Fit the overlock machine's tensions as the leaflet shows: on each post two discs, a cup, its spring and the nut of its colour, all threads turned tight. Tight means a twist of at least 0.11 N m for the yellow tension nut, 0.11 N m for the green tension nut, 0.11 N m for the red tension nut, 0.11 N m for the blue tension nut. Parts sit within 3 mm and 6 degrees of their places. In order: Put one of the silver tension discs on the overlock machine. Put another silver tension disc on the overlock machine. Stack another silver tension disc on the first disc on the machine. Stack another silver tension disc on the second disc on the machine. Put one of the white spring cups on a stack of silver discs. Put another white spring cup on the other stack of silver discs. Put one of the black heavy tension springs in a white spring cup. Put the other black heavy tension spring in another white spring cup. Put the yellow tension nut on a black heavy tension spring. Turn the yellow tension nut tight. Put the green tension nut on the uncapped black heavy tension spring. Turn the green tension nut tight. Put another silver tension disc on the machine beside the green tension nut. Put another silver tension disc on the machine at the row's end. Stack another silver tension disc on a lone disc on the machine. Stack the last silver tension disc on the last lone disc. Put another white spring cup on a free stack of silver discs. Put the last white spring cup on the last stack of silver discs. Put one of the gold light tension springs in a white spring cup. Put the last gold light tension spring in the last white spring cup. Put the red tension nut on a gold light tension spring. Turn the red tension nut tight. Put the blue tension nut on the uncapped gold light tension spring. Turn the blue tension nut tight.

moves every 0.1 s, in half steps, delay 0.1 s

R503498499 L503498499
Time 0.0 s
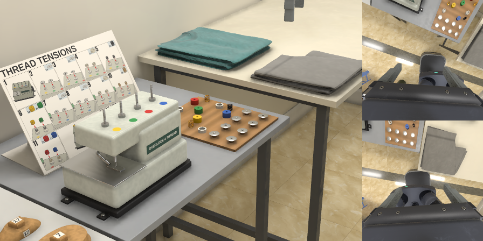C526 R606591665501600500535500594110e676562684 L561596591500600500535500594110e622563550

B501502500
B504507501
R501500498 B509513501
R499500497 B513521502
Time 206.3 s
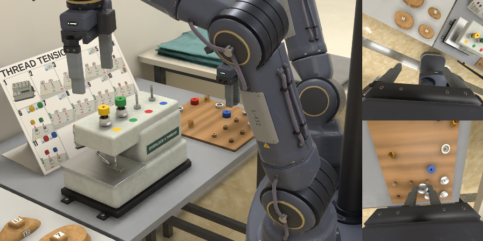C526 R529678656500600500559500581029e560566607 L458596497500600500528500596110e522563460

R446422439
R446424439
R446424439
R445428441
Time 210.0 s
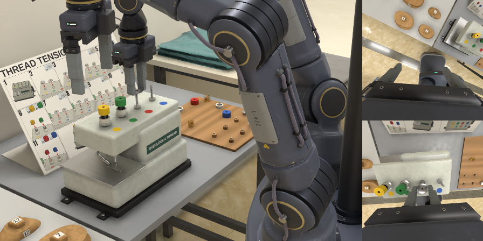C526 R468642591500600500559500581029e544565585 L458596496500600500528500596110e522563460

R502510501
R502510501
R502510501
R502510501
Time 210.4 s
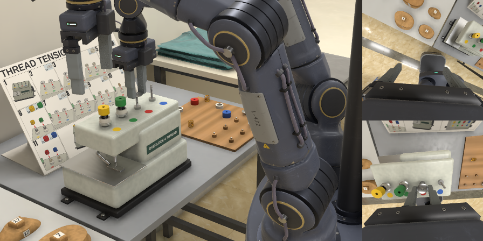C526 R467645591500600500559500581029e543565585 L458596496500600500528500596110e522563460

R503510499
R503510499
R502510501
R502510501
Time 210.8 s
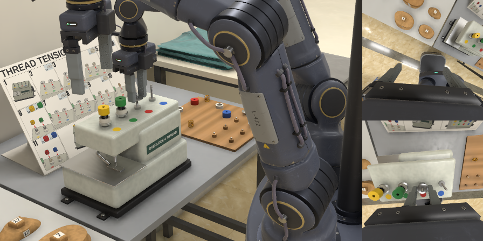C526 R468647591500600500559500581029e542565585 L458596496500600500528500596110e522563460

R502508501
R502508501
R502510501
R503510499
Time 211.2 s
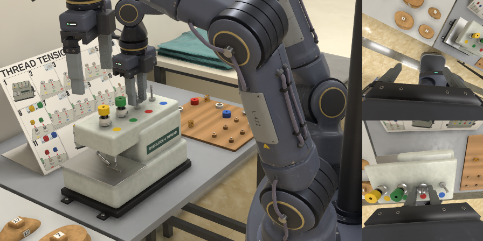C526 R467650591500600500559500581029e542565584 L458596496500600500528500596110e522563460

R503510499
R502506501500500500511
R502502501
hold
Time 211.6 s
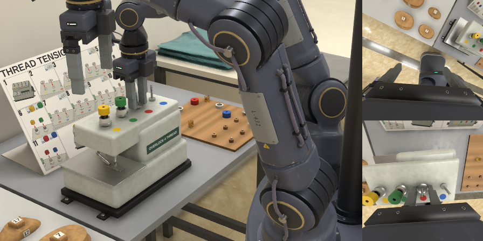C526 R467651591500600500559500581029e541566584 L458596496500600500528500596110e522563460

hold
hold
hold
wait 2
R502488501
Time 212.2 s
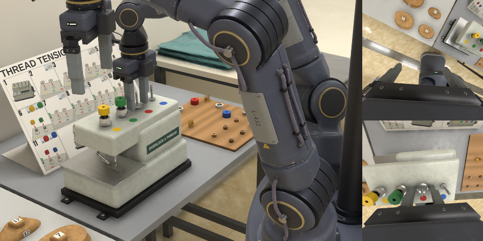C526 R468651591500600500559500581040e541566584 L458596496500600500528500596110e522563460

R502470501
R504444501
R511428506
R539438527
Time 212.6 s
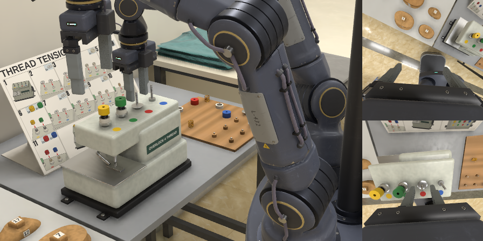C526 R468641592500600500559500581040e544564585 L458596496500600500528500596110e522563460

R569464551
R586488568
R593500573
R589512569
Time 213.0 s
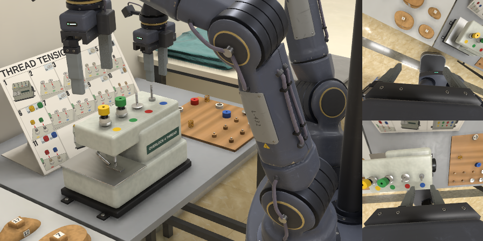C526 R487637606500600500558500581040e560561593 L458596497500600500528500596110e522563460

R589518569
R589526569
R588532569
R586540566
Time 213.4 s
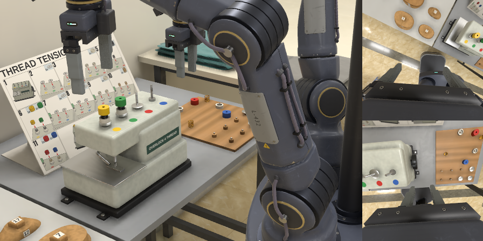C526 R505643621500600500559500581040e575562599 L458596497500600500528500596110e522563460

R583548565
R578556561
R578562561
R573564557
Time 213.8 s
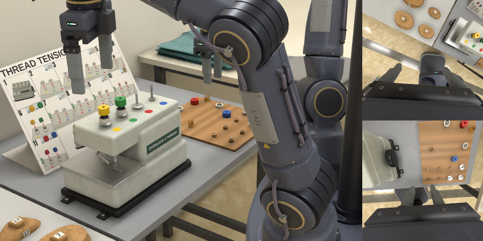C526 R519654632500600500558500581040e583563601 L458596497500600500528500596110e522563460

R573570557
R572572554
R573572555
R572570554
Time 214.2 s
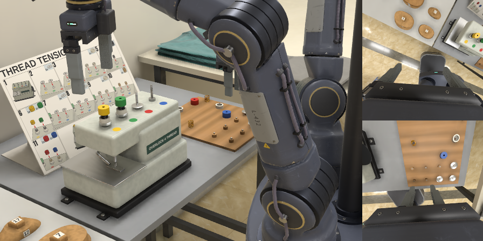C526 R534669644500600499559500581040e579563601 L458596497500600500528500596110e522563460

R568570553e427506513
R555570542
R540570530
R522554515
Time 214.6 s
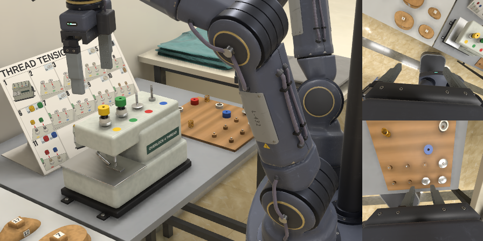C526 R546684653500600499559500581040e563565606 L458596497500600500528500596110e522563460

R509532505
R502514501
R501506498
hold
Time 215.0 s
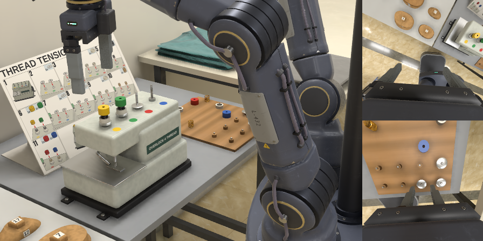C526 R547689653500600500559500581040e560567609 L458595497500600500528500596110e522563460

hold
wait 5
R499500497
hold
hold
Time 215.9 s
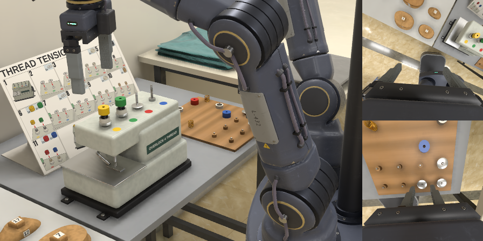C526 R546690653500600500559500581040e559567609 L458596497500600500528500596110e522563460

hold
R501504498
R499510497
R499520497
R499526497
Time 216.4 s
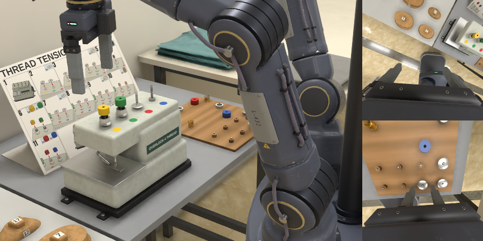C526 R546691653500600500559500581040e558569610 L458596497500600500528500596110e522563460

R501524498
R500516500
hold
R501502498
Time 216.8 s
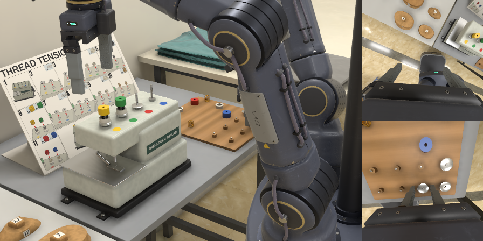C526 R546696653500600500559500581040e555571613 L458596497500600500528500596110e522563460

R503498499
R503498499500500500481
hold
hold
hold
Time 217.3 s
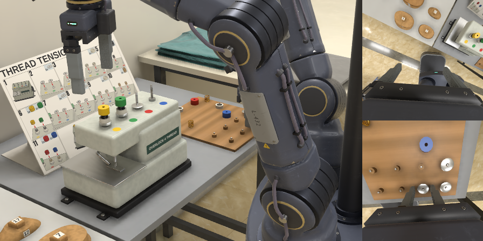C526 R546696653500600500559500581040e555571613 L458596497500600500528500596110e522563460

hold
hold
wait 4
R501488498
R501474498
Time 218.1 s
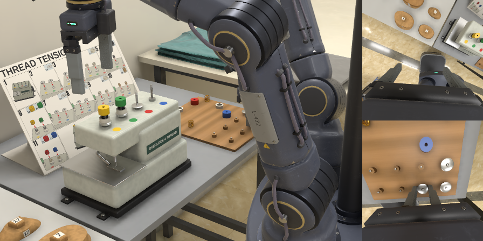C526 R546695653500600500559500581029e555570612 L458596497500600500528500596110e522563460

R496452494
R485434488
R465426474
R447430459
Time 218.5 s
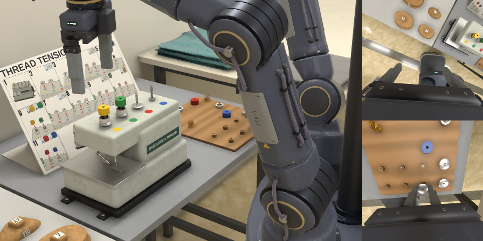C526 R542683650500600500559500581029e564565604 L458595497500600500528500596110e522563460

R433434450500500500500
R430436448
R430436446
R430436446
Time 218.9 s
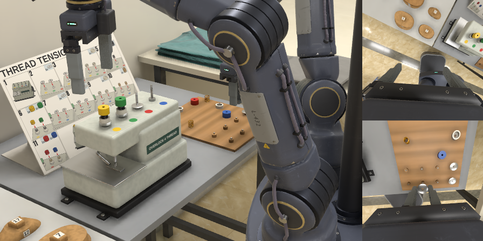C526 R529671641500600500559500581029e574562600 L458596497500600500528500596110e522563460

R430436446
R432438447
R430438446
R428438446
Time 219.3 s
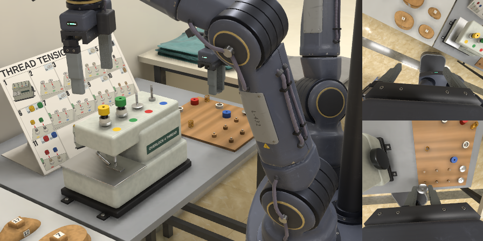C526 R515658630500600500559500581029e575562599 L458596497500600500528500596110e522563460

R430440446
R427440445
R427444445e452494469
R425448442
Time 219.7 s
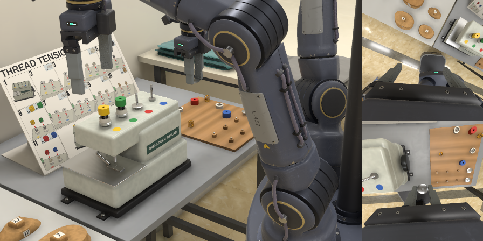C526 R499645619500600500559500581029e568561594 L458596497500600500528500596110e522563460

R422456441
R422466441
R430482446
R445498458
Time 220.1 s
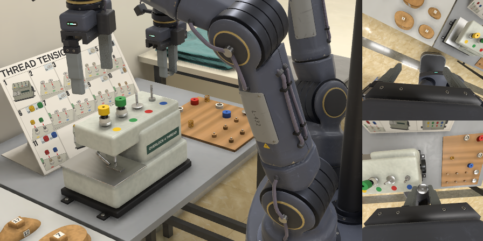C526 R481637606501600500559499581029e555561587 L458596497500600500528500596110e522563460

R467510475
R487516489
R499512497
R500508500
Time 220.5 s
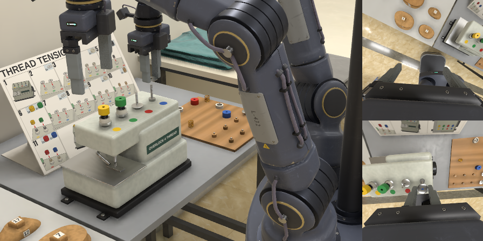C526 R476640603500600500559500581029e550562585 L458596497500600500528500596110e522563460

hold
hold
hold
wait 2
R504498501
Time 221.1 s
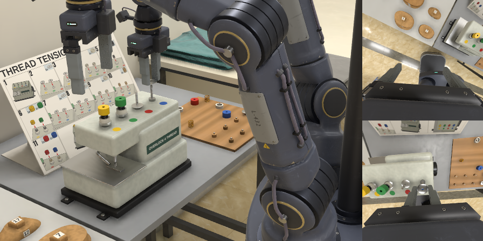C526 R476640603500600500559500581029e550562585 L458596496500600500528500596110e522563460

hold
hold
hold
R503500499
R503502499
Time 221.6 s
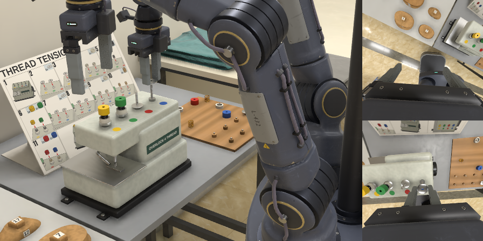C526 R476640603500600500559500581029e550562585 L458596497500600500528500596110e522563460

R502504501
R502506501
R502508501
R501510498
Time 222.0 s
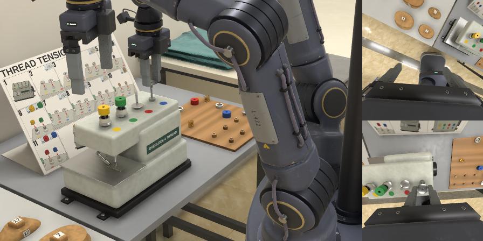C526 R476642603500600500559500581029e550562585 L458596497500600500528500596110e522563460

R501510498
R503510499
R502510501
R502510501
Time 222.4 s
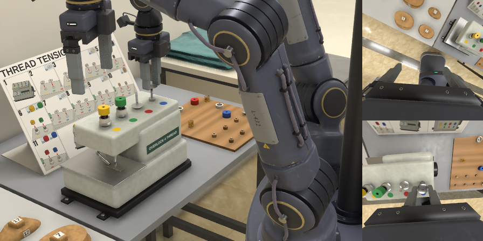C526 R476644603500600500559500581029e549563585 L458596496500600500528500596110e522563460

R503510499
R503508499
R502508501
R502510501
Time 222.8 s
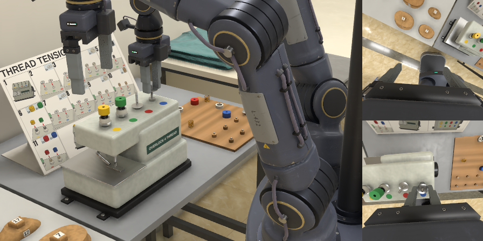C526 R476646603500600500559500581029e548563585 L458596496500600500528500596110e522563460

R503510499
R503510499
R502510501
R502510501
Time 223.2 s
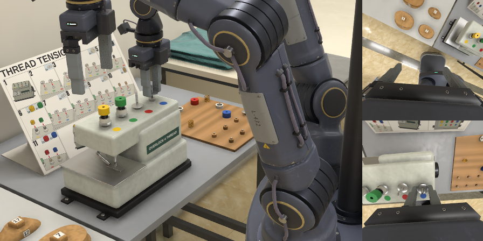C526 R476649603500600500559500581029e548563585 L458596496500600500528500596110e522563460

R502510501
R503510499
R503508499500500500511
R502504501
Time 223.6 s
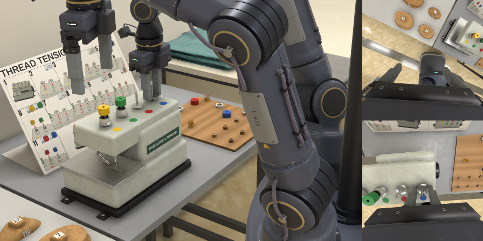C526 R476651603500600500559500581029e547563585 L458596497500600500528500596110e522563460

hold
hold
hold
hold
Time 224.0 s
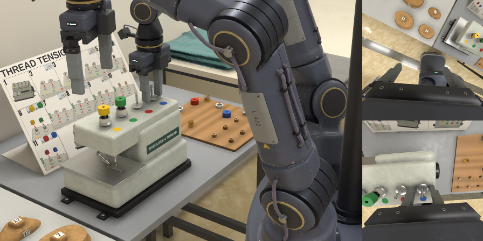C526 R476651603500600500559500581040e547563585 L458596496500600500528500596110e522563460

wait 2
R503488499
R503472499
R502446501
R507430505
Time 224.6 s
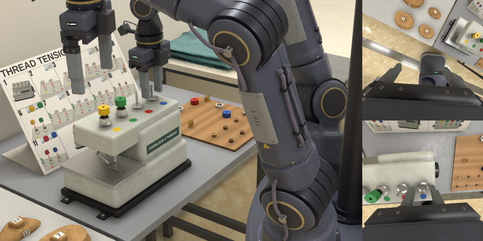C526 R476644603500600500559500581040e549563585 L458596496500600500528500596110e522563460

R530442528
R556464557
R572496576
R576520577
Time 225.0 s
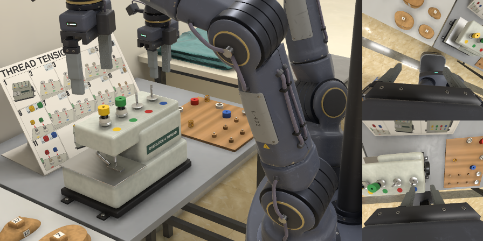C526 R487639615500600500559500581040e559561590 L458595497500600500528500596110e522563460

R574534576
R574540576
R573546574
R570548571
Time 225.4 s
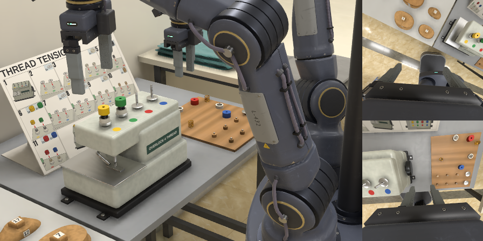C526 R501646629500600500558500581040e567561596 L458596497500600500528500596110e522563460

R568550570
R566552569
R568554570e488504508
R567552567e478504509
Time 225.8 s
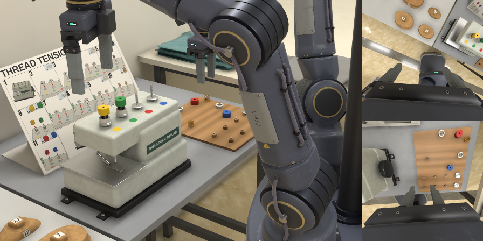C526 R515658643500600499558500581040e568562599 L458596497500600500528500596110e522563460

R568554570
R570554571
R570556571
R568554570
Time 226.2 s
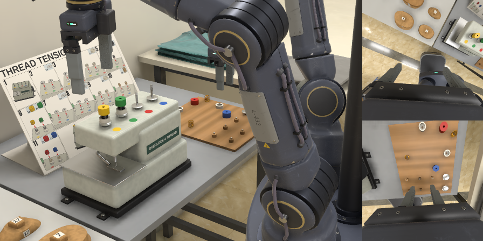C526 R529669658500600499559500581040e561565604 L458596497500600500528500596110e522563460

R566554569
R565554567
R553558554
R535558537
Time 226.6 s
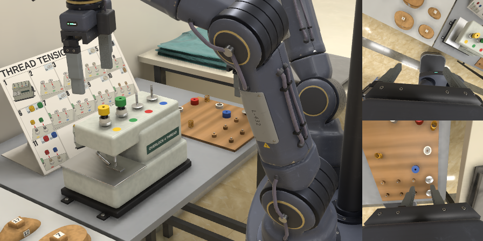C526 R543683672500600499559501581040e554571614 L458595497500600500528500596110e522563460

R519546518
R507528505
R501514498
R501506498
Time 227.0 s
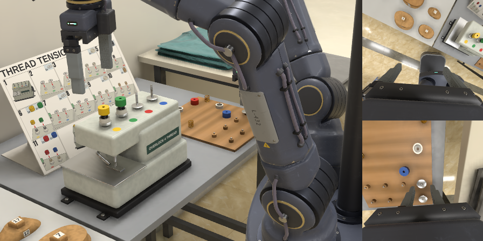C526 R544689674500600500559500581040e551575619 L458595497500600500528500596110e522563460

hold
R501498498
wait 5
R499498497
hold
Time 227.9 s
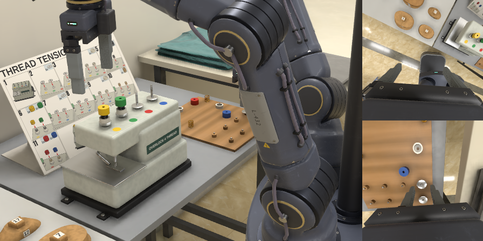C526 R544689674500600500559500581040e551575619 L458595497500600500528500596110e522563460

hold
hold
R501504498
R499512497
R497522497
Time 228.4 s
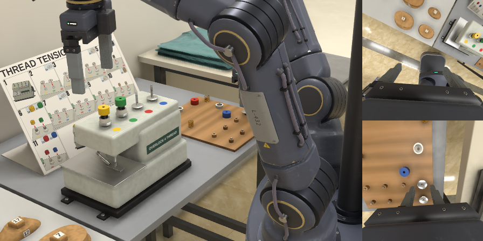C526 R544690674500600500559500581040e551576619 L458595497500600500528500596110e522563460

R497526497
R499524497
R501516498
R503506499
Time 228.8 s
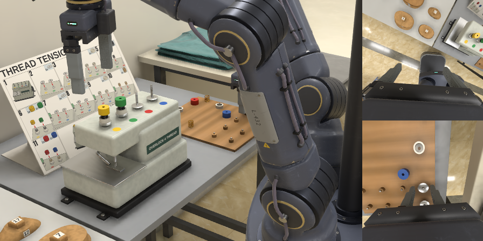C526 R543695673500600500559500581040e549578622 L458596497500600500528500596110e522563460

hold
hold
R501498498500500500481
hold
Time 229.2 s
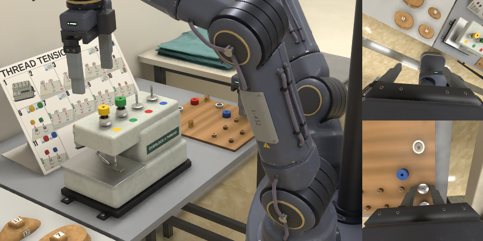C526 R543696673500600500559500581040e549578622 L458595497500600500528500596110e522563460

hold
hold
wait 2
R501488498
R501474498
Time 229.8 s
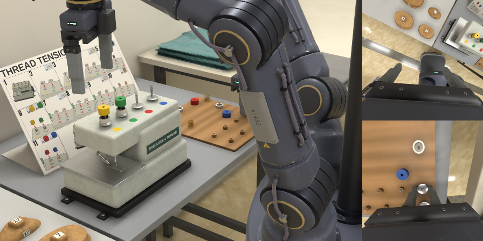C526 R543696673500600500559500581029e549578622 L458596497500600500528500596110e522563460

R496450492
R490430481
R473426458
R460432436e530456436
